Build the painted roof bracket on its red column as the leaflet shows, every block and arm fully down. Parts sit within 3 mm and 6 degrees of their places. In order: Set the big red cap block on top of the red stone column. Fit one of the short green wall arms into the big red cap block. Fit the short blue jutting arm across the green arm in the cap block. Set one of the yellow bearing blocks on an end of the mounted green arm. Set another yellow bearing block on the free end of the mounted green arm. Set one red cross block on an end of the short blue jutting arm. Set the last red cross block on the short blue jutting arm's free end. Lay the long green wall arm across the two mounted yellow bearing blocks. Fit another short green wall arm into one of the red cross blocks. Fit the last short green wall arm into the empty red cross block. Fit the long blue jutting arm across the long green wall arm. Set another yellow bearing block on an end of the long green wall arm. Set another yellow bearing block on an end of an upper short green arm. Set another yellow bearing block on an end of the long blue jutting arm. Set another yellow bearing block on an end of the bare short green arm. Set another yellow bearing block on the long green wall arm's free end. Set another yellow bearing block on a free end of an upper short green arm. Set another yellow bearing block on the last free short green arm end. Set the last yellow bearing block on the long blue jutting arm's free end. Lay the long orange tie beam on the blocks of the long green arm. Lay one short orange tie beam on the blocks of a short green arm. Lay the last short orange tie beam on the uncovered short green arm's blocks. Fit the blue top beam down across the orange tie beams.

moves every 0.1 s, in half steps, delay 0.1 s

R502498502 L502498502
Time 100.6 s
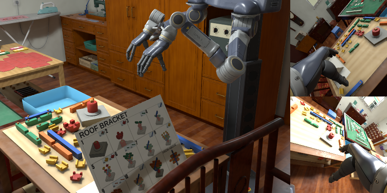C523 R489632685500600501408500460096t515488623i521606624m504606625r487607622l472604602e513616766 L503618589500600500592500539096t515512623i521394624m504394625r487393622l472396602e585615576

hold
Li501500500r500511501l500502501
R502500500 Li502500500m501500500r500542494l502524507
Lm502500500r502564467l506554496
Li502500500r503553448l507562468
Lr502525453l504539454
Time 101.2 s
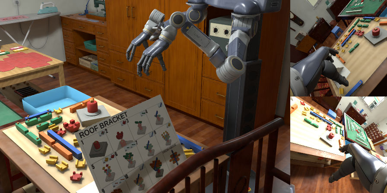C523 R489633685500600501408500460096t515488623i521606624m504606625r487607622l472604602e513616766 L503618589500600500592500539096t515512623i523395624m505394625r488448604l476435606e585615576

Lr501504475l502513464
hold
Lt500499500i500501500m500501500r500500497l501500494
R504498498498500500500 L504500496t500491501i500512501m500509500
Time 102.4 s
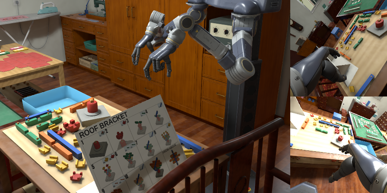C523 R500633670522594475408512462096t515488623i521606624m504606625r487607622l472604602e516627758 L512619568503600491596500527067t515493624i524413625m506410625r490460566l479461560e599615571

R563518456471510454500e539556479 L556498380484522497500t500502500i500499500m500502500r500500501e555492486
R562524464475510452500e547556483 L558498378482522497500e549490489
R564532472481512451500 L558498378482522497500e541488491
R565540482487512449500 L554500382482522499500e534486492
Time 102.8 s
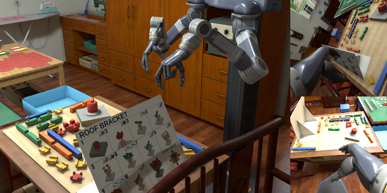C523 R515638659550574455414536465096t515488623i521606624m504606625r487607622l472604602e526639754 L524618541503598479599500511066t515493624i524413625m506413625r490460566l479461559e610612569

R567544487490512449500 L553502388484522501500e526484492
R568552497494514448500 L547510401486518501500e518488495
R573558507500514448500 L542520413486516501500e512492497
R571560515505514450500 L534526434488514501500
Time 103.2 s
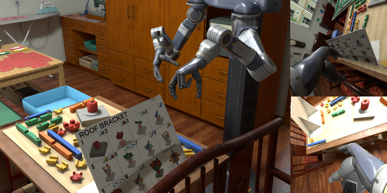C523 R531647656569547445431566470096t515488623i521606624m504606625r487607622l472604602e546651752 L535620516498595469600500496067t515494624i524413625m506413625r490460566l479461559e615610568

R570560523509512453500 L525526452492510501500
R564556528511510461500 L518524467494506500500
R548540523510506473500 L511514481
R533528518509504481500 L506506494496502500500
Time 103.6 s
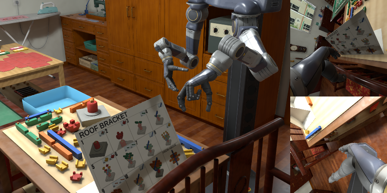C523 R544658660575528440452585479096t515488623i521606624m504606625r487607622l472604602e569658744 L539626506496593464599500490067t515494624i524413625m506413625r490460566l479461559e615610568

R529526520509502485500 L502502498
R534526522509502485500 L502502498
R532528524509502485500 L502500500
R534528526509504483500e534492496 L502498502
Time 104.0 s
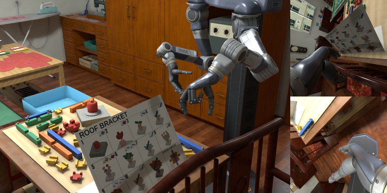C523 R552664663577520439465593486096t515488623i521606624m504606625r487607622l472604602e593655722 L540627504495593463599500489067t515494624i524413625m506413625r490460566l479461559e615611568

R542534535513504479500e532496526
R551538545516506475500e533494544
R553542548518506475500e535490546
R554544556522506474500e535488550
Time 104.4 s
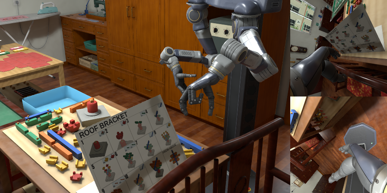C523 R561671671577513437481598497096t515488623i521606624m504606625r487607622l472604602e601653729 L540627504496593463599500489067t515494624i524413625m506413625r490460566l479461559e615611568

R557544566526506474500e534486558
R561542574528506472500e536482562
R562542582530506474500e535478566
R558538588530506476500e531474566
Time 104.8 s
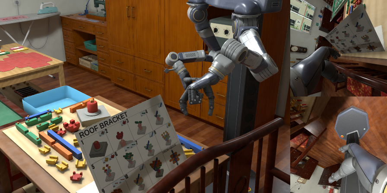C523 R574681686575510435502599517096t515488623i521606624m504606625r487607622l472604602e610649742 L540627504496593463599500489067t515494624i524413625m506413625r490460566l479461559e615611568

R548530581527504480500e524474559
R537522568523504484500e515478547
R525514548517502491500e510486533
R516506531510500495500e505492522
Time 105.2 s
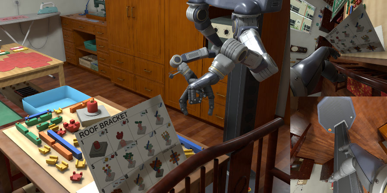C523 R583687702574512434516592535096t515488623i521606624m504606625r487607622l472604602e614644753 L540627504496593463599500489067t515494624i524413625m506413625r490460566l479461559e615611568

R507502516504500498500e501496510
hold
hold
hold
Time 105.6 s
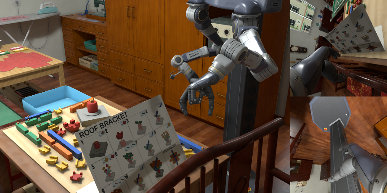C523 R584688704574513434517591538096t515488623i521606624m504606625r487607622l472604602e614643754 L540627504496593463599500489067t515494624i524413625m506413625r490460566l479461559e615611568

hold
hold
R502500504 L502496506
hold
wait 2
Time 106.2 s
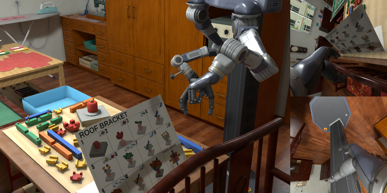C523 R585688705574513434517591538096t515488623i521606624m504606625r487607622l472604602e615643754 L540627504496593463599500489067t515494624i524413625m506413625r490460566l479461559e615611568

L500494502
L500492502
L500488504
L502484504
L502484504
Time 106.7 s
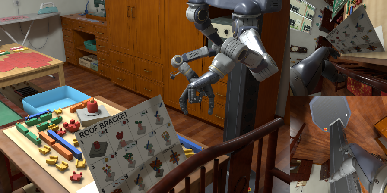C523 R585688705574513434517591538096t515488623i521606624m504606625r487607622l472604602e615643754 L540625504496593463599500489067t515494624i524413625m506413625r490460566l479461559e615610567

L502486502
L500490502
hold
hold
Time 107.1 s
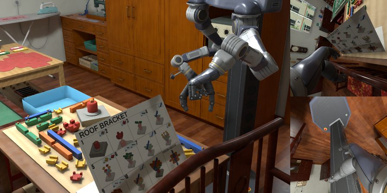C523 R585688705574513434517591538096t515488623i521606624m504606625r487607622l472604602e615643754 L540623504495593463599500489067t515494624i524413625m506413625r490460566l479461559e615609567

hold
B502499497
B509497489
B519493478
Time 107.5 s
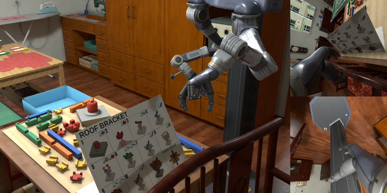C523 R584687705573513433518591537096t515488623i521606624m504606625r487607622l472604602e614643754 L537623505495593463599501487067t515494624i524413625m506413625r490460566l479461559e611609567

B530489467
B538485456
B545481447
B551479441
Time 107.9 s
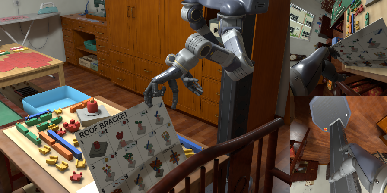C523 R568688708564513424523591535096t515488623i521606624m504606625r487607622l472604602e604643753 L496624516490593464597501475067t515494624i524413625m506413625r490460566l479461559e578609568

B555477436
B556476433
B556476433
B555477435
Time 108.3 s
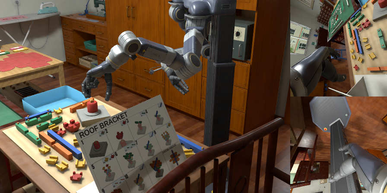C523 R545688718548513413529591530096t515488623i521606624m504606625r487607622l472604602e590643754 L436624544484593467590500456067t515494624i524413625m506413625r490460566l479461559e527609578

B552478438
B548480444
B541483451
B533487461
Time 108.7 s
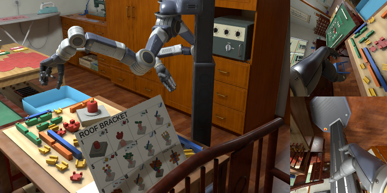C523 R527688730532513406534591524096t515488623i521606624m504606625r487607622l472604602e578643758 L389624577478593470581500441067t515494624i524413625m506413625r490460566l479461559e486609595

B524491472
B514495483
B505498494
hold
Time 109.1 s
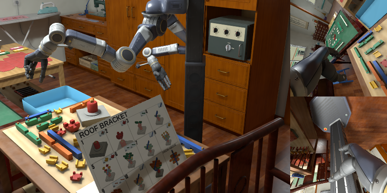C523 R522688734527513404535591522096t515488623i521606624m504606625r487607622l472604602e575643759 L376623590476593471577500437067t515494624i524413625m506413625r490460567l479461559e473609602

hold
hold
hold
hold
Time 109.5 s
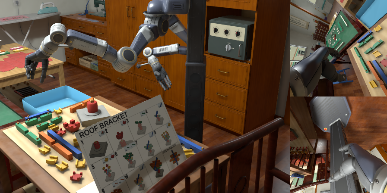C523 R522688734527513405535591522096t515488623i521606624m504606625r487607622l472604602e574643759 L376623590476593471577500437067t515494624i524413625m506413625r490460567l479461559e473609602

hold
hold
hold
hold
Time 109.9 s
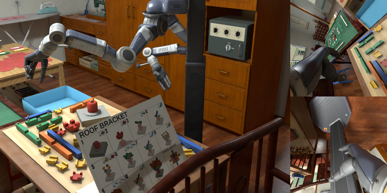C523 R522688734527513405535591522096t515488623i521606624m504606625r487607622l472604602e574643759 L376623590476593471577500437067t515494624i524413625m506413625r490460567l479461559e473609602

R502502502 L502500502
R500512502e498512500 L500508502e498510500
R500526502e500528500 L502524502e498526500
R502538502e500540500 L502538502e500540500
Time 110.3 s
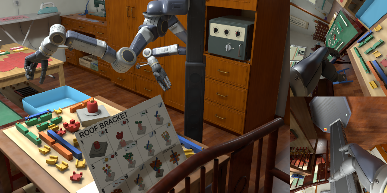C523 R522691734527513405535591522096t515488623i521606624m504606625r487607622l472604602e574646759 L376626590476593471577500437067t515494624i524413625m506413625r490460567l479461559e473611602

R502548502e500544500 L504548502e502548500
R502552502e498544500 L504548502e502548502
R502548500e500542500 L502544502e500544502
R502542500e500540500 L502540502e500540500
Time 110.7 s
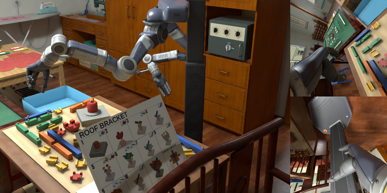C523 R522700734527513405535591522096t515488623i521606624m504606625r487607622l472604602e574653759 L376636589476593471577500437067t515494624i524413625m506413625r490460567l479461559e473619602

R502536502e500540500 L502536504e498538500
R502538502e500540500 L502536502e498540500
R502540502e500540500 L502536502e498540500
R502532502e500540500 L502528502e498534498
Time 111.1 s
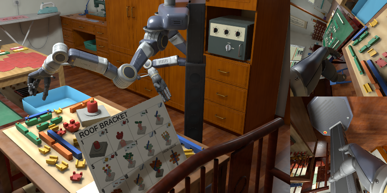C523 R522710734527513405535591522096t515488623i521606624m504606625r487607622l472604602e574664759 L376646590476593471577500437067t515494624i524413625m506413625r490460567l479461559e473631602

R502516502e502528500 L502512502e498520498
hold
hold
hold
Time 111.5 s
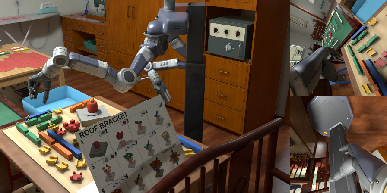C523 R522712734527513405535591522096t515488623i521606624m504606625r487607622l472604602e574667759 L376648590476593471577500437067t515494624i524413625m506413625r490460567l479461559e473633602

hold
L506502506
L513506509504500498500
L523516514508502495500
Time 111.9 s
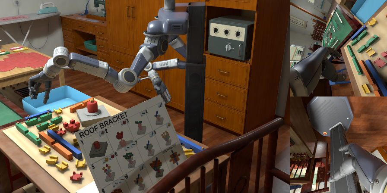C523 R522712734527513405535591522096t515488623i521606624m504606625r487607622l472604602e574667759 L377649590477593472577500437067t515494624i524413625m506413625r490460567l479461559e473634602

L531528520510502493500
L540546529511502489500
L548558535515502487500
L555568538517502487500
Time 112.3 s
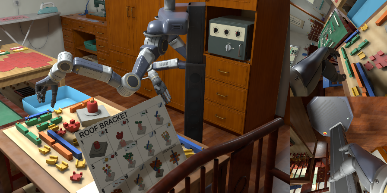C523 R522712734527513405535591522096t515488623i521606624m504606625r487607622l472604602e574667759 L386658596483597481576501435067t515494624i524413625m506413625r490460567l479461559e478642603

L559572540519504487500
L557574540519504485500e537548516
L551570537517502485500e535542516
L542560531513502489500e527536516
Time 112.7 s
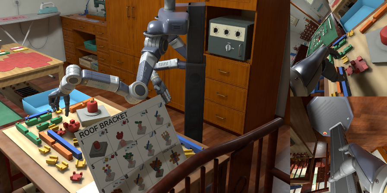C523 R522712734527513405535591522096t515488623i521606624m504606625r487607622l472604602e574668759 L396673604492599493575502434067t515494624i524413625m506413625r490460567l479461559e485651606

L534546526511502491500
L523528516508502493500
L515516511
L508508505502500498500
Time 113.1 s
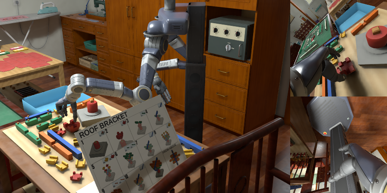C523 R522712734527513405535591522096t515488623i521606624m504606625r487607622l472604602e574668759 L403682609498600501574502433067t515494624i524413625m506413625r490460567l479461559e490658609

L504502504
L502498502
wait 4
L502506502
L502516502
